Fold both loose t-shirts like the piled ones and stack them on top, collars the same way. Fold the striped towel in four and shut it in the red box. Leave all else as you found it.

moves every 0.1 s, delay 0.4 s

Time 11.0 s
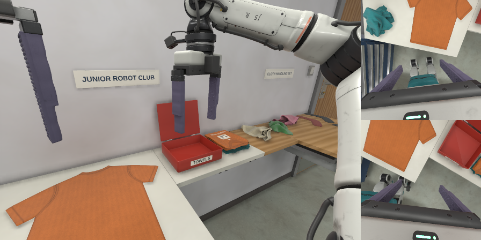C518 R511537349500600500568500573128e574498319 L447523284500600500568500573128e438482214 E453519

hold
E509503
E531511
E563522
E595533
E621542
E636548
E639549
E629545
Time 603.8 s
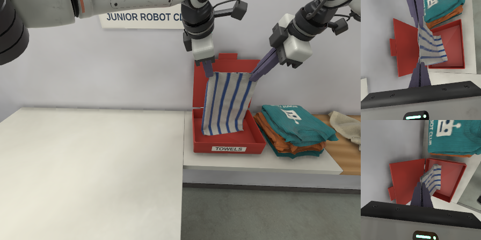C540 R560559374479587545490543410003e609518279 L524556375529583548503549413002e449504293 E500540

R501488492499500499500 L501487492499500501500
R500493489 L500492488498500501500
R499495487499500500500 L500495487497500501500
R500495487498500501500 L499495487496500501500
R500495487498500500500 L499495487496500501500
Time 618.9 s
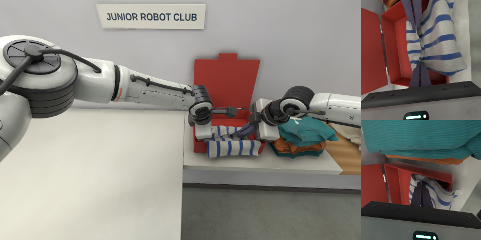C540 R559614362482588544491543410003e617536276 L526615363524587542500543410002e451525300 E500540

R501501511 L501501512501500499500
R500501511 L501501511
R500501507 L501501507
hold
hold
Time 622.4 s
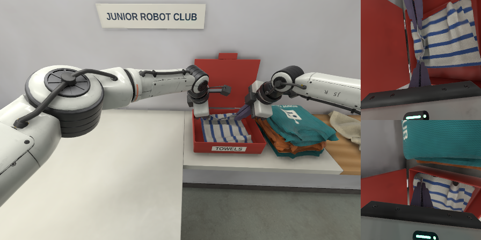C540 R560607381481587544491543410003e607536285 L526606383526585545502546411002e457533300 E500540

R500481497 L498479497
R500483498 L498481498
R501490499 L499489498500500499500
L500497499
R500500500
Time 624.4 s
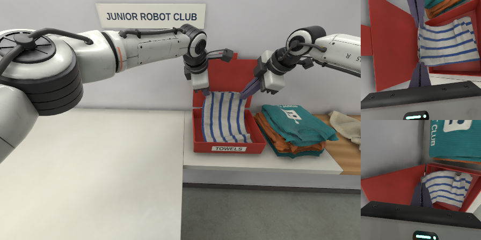C540 R561584385479586546490545411003e605528285 L525581387529582549503551414002e454523299 E500540

R500498501 L500496500
R500497502 L500492501501500500500
R499496501501500500500 L500491501502500500500
R500496501 L500491501
R500496501501500500500 L500491502502499500500
R500497501 L501491501
R500498501
L500498500
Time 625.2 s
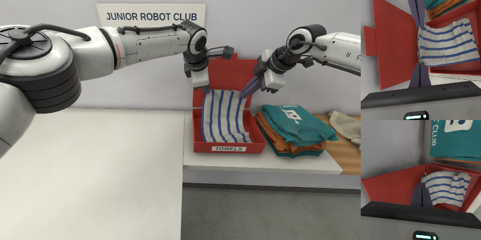C540 R561583385479586547490546412003e605528285 L525578387529581551503552415002e454521298 E500540

hold
hold
hold
hold
hold
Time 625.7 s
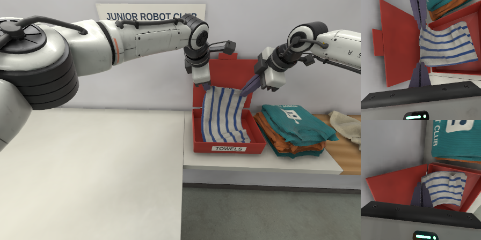C540 R561581386479586547490546412003e605527285 L525575387529580552504553416002e454520298 E500540

R504499499 L504501500501500499500e502497499
R507498499 L507501500501500498500
R509497499500500499500 L509500499
R509497499 L509500499501501498500
R509497500500501499500 L509500499
R508497500 L508500499
L506500500500500499500
R502500500
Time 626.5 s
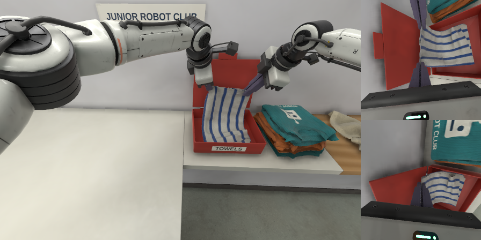C540 R564580385480586547491546412003e606527284 L529575387531579553504554416002e455519298 E500540

hold
hold
hold
hold
R498508499500500499500 L497510498500500501500
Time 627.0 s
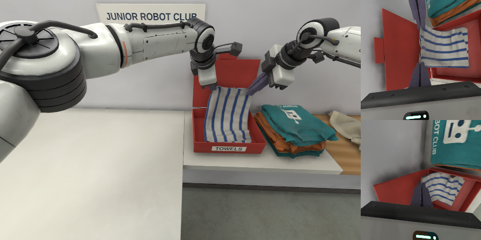C540 R567580385481586547490546412003e607527284 L531575387532578553505555416002e457520297 E500540

R496516497 L495519496499500501500
R495519497499500499500 L495523497498500501500
R496518497 L495521496497500501500
R498517495499500499500 L497519493497500501500
R499516493499500500500 L499517491497500501500
R500515492 L499516490497500501500e498500500
R500516491499500500500 L499517489497500501500
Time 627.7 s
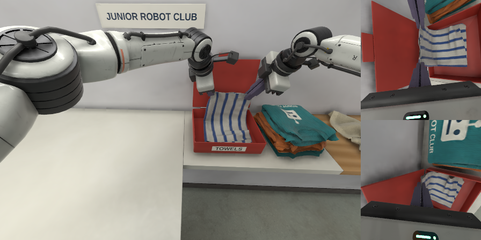C540 R565585384482587547491546412003e607529284 L529582386531580552504553416002e455522298 E500540

R499516491 L499516489497501501500
R500516491499500500500 L499517489497501501500
R500515491e504501497 L500516490497500501500
R499515491 L500515489497500501500
R499515490 L500515489498500501500
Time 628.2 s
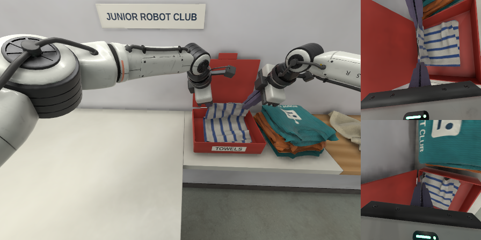C540 R565595381482587545491544411003e609532283 L528592381530583547503549413002e453524299 E500540

R500515490 L499515490498500501500
R500515491 L500515490498500501500
R500515491 L500514490498500501500
R500513491 L499512490497500501500e502500500
R500510492 L499510491497500501500
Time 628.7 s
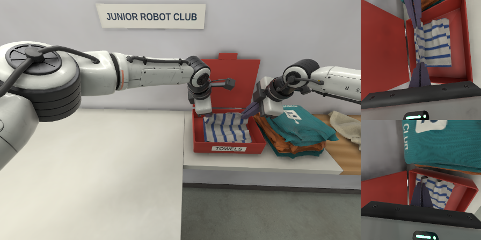C540 R564604375482588545491544411003e613534280 L528602375529586542502544410002e452527300 E500540

R499509493 L500509491498500502500
R500508492 L499509491498500502500
R500505490 L500506489497500501500
R499502488 L499504486497501500500
R499500486 L499503485497501500500
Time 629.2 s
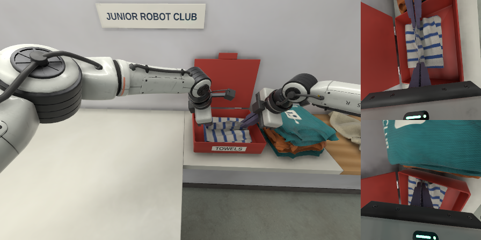C540 R564611370482588545491544411003e615536278 L528608369527588539501540408002e452527300 E500540

R499500486 L499503486497500500500
R499501486 L500503486497500500500
R500501486 L499503486497500500500
R500500486 L499503486497501500500
R500500487 L499502487497501500500
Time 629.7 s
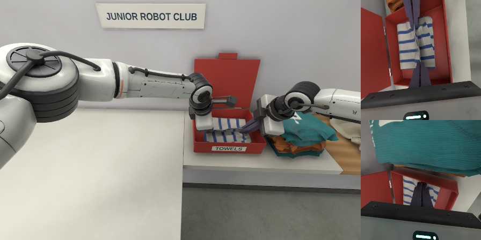C540 R564612364482588545491544411003e619536274 L527611362526590534500535406002e450526300 E500540

R499500492 L500501492
L500501497499500501500
Le504497499
R500500500
hold
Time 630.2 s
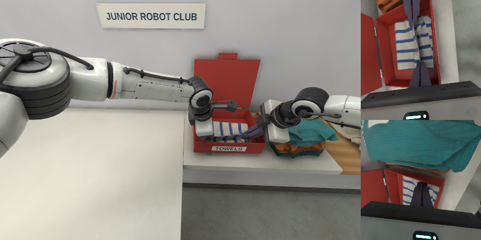C540 R563613357482588545491544411003e621536270 L527612356526592530499531405002e448525300 E500540

hold
R500496501499499500500 L500495501499500500500
R500490502497499500500 L500489502498500500500
R500487502497500500500 L500487503498500500500
R501488502497500500500 L500487503498500500500
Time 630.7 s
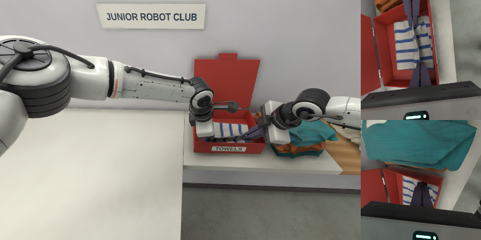C540 R563613356482588545491544410003e622536270 L527613355525592529499530405002e449525300 E500540

R500488501497500500500 L500487502498500500500
R500489501497500500500e497493503 L500488501497500500500
R500493496496499500500e497493503 L500491497496501500500
R499498491495499500500 L500496492496501500500
R500500489495500500500 L500498490496500500500
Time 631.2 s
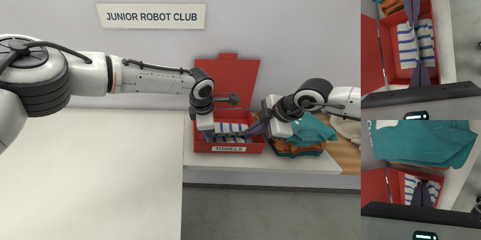C540 R564608357482590540491540409003e621535271 L527608356525593526499528404002e449524300 E500540

R499500489495500500500 L500497489495500500500
R500500489495499500500 L499497490495501500500
R500501490495499500500 L499499491496501500500
R500505495496500500500 L500505495496500500500
R500509499497500500500 L500512500497500501500
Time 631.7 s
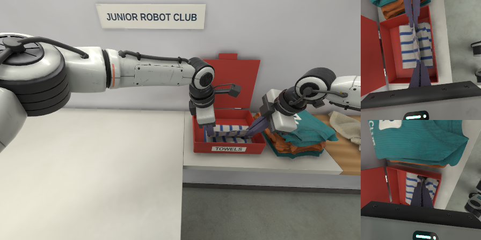C540 R563605354481592533492532406003e620532272 L527604353526595520498521402002e448524300 E500540

R500512500 L500516502498501501500
R500512501499500500500 L500515502498501500500
R500511501498500500500 L500514502498500500500e505509500
R500510501 L500513502498500500500e507507500
R500506500 L501508502
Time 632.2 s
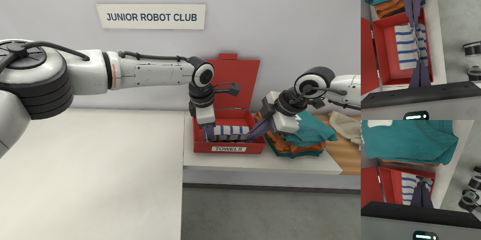C540 R563608350481595525493524403003e619533273 L527606350525596512497513401002e449528300 E500540

L500502501
hold
L500500500
L500500500
R501497500503500500500 L500497499503499500500
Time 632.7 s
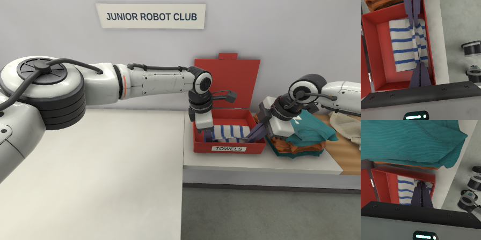C540 R563612351481595523493523403003e618534274 L527612351525596509496510401002e452531300 E500540

R501494499505500500500 L500493498506499500500
R500493498506501500500 L500491497507499500500
R499494498506501500500 L500493497506500500500
R499496499504500500500 L499496498
hold
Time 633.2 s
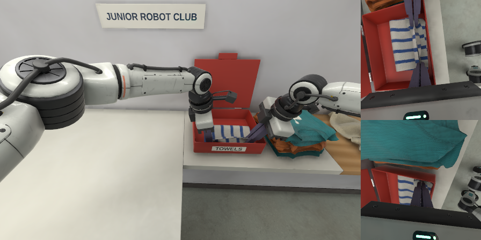C540 R563612350481595526493525404003e620534272 L527611351525596512497514401002e450528300 E500540

hold
hold
R500499501504501500511 L501499502502499499512
R500497502507501500500 L501497504504499499500
R500497501505500500500
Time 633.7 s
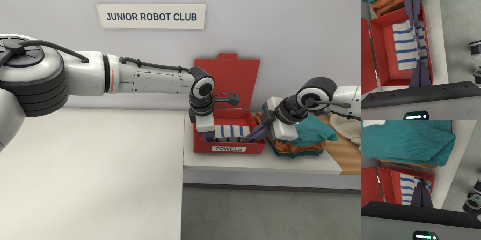C540 R563609350481592533492532406003e622534270 L527609350525595519497520402002e448524300 E500540

R500498501 L500498501
R500493498 L500494500
R500487495 L500488498
R500482491e503491494 L499483494
R500480488 L498481492
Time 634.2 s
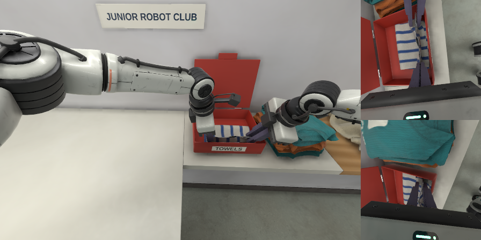C540 R563608351482590540492539408014e623534267 L527608351526594522498524403007e447523300 E500540

R501478489498500500500 L497478491499500500500
R501477491495500500500 L496477491498501500500
R502475492494499500500 L493475492498500501500e493485495
R502477492494499500500 L494477492498500501500e494485494
R501486495 L497485495
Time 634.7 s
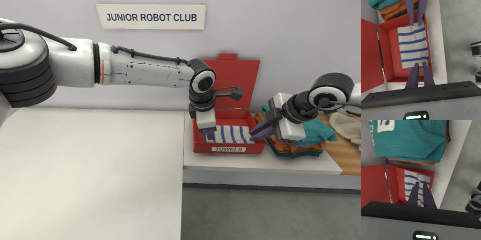C540 R563601347482590540492539408014e625532264 L526602349526594523498524403014e445519299 E500540

L499496498499500500500
hold
hold
R499494505502506503540 L489497496499499500540
R497488509505512507540 L479494492498497499540
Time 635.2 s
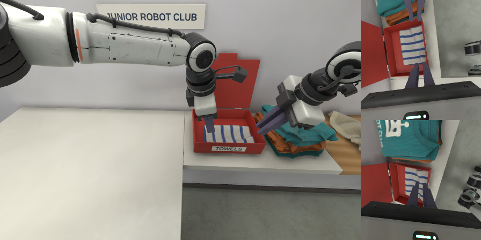C540 R564589343481593532492531405014e625528264 L524589345525595520498521402014e441512297 E500540

R495485509506514508540 L476493490498497499540
R496486509506514507540 L476494489498497499540e478489494
R496486510506513507540 L476494490498496500540e477489492
R495485510506513508540 L476493490498496500540e477492493
R496486510506514508539 L476493490498497500531e476493492
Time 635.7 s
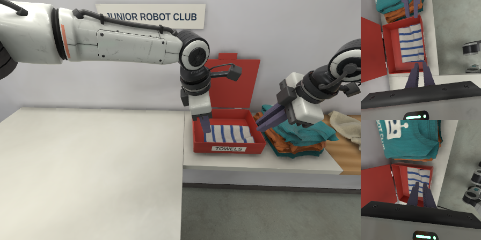C540 R563587345480591537482533407014e625528262 L519588343526595519500519402014e436510296 E500540

R496486510506514507500 L476494490498497500500e477494491
R496486509506514507500 L476494490498497499500e477495491
R495486509506513507500 L476494490498496499500
R495486510506513507500 L476493490498496500500
R496487511507514508500 L476494489498497500500
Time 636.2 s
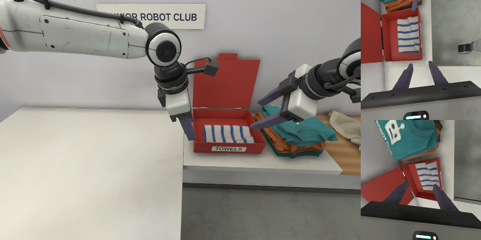C540 R561578351479582554451539422093e626527260 L505584337525595517507516402059e420505291 E500540

R495487514507512508500e497496504 L477495490498496500500
R493486517507510509500 L477495490498495500500
R492486519507509509500 L477496490497495500500
R492487519507509509500 L477496490498495500500e482496486
R492487519508510509500 L477496490498494500500
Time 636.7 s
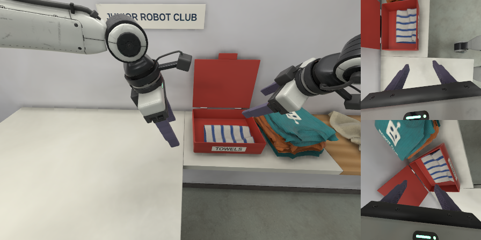C540 R559571356484573567430539440093e626527261 L493581331526595516514513402080e409503287 E500540

R493487519508510509500 L477496489498494500500
R492486520507509509500 L477496490498495500500
R492486520507509509500 L477496490498495500500
R493487519508509509500 L478496490497495500500
R493487519508510509500 L477496490497495500500e485500484
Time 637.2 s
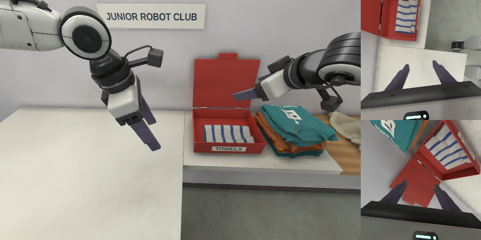C540 R554564366486560579414532460093e623526266 L480578326525596516524510403080e398502279 E500540

R492487519508510509500e487500515 L477496490498495500500e485500483
R492486519508509509500 L477496489498494501500
R492486519507509509500 L477496490498494501500
R492487519507509509500 L477496490498495500500
R492487519508510509500 L477496490498495500500
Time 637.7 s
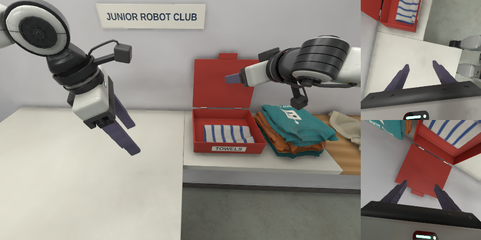C540 R550556377492547588404521480093e617527274 L467576320524596514534506406080e388503271 E500540

R493488517507509509500 L479496490498495500500
R496492511504505505500 L487498494
L496500498499499500500
R501499500501500500500
L501500500
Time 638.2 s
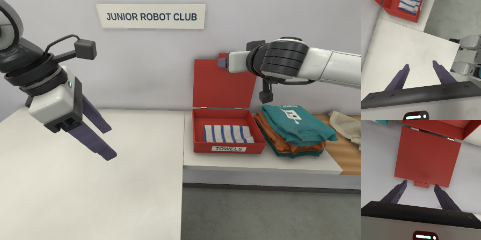C540 R545548388503532595400503502093e606529285 L453573314522597514544502410080e377507259 E500540

hold
R500501501500500500492
R500502507
R500502513501500500500
R499502515502500500500
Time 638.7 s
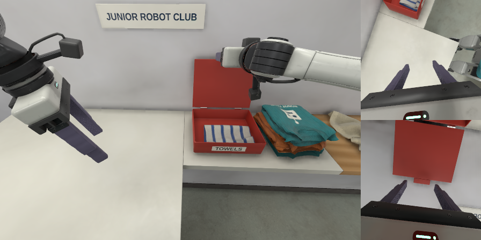C540 R545546390505529596400500505093e605529286 L451573313522597513546501411080e376508259 E500540

R500502515e493500505
R500501515502500500500e494499504
R500501514
R500503511501500500500
R500502509
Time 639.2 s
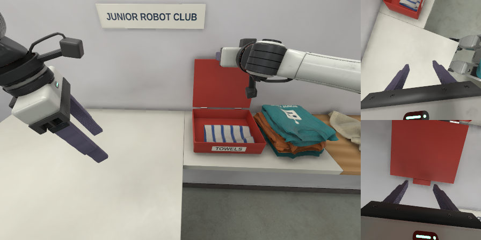C540 R545548396505528596400500505085e603531287 L451573313522597513546501411080e376508259 E500540

R500502508501500500500
R501502507
R500502507501500500500
R500501507
R500501505
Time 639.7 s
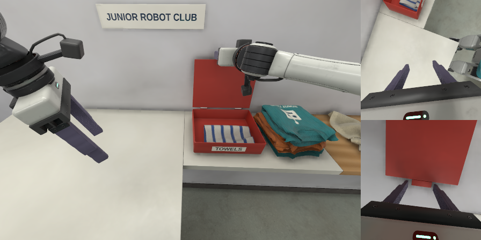C540 R545549402505526597400500505085e600531290 L451573313522597513546501411080e376508259 E500540

hold
hold
R500501501
R499501501
hold
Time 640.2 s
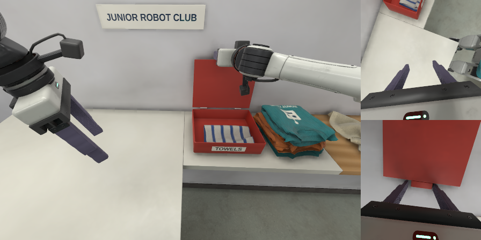C540 R545549405504524597400500505085e598533291 L451573313522597513546501411080e376508259 E500540

hold
R499501501500500500494
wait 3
R499501501500500499494
hold
R500501500499501500494
